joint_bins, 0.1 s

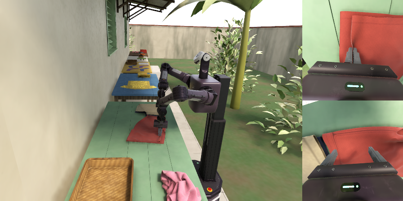R joints 113 34 -118 123 -67 8 4, 379 -117 885, 0 0 -100, 13 99 0, 100. L joints 109 33 -128 117 -59 1 69, 407 141 826, 3 0 -100, 98 -18 3, 2. Torso joints 682. Base. Camera 591 1486 1625, -7 -93 -35, -100 6 3

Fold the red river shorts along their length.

128 128 128 128 128 128 128 232 129 129 129 129 127 129 128 1 128 128 128 128
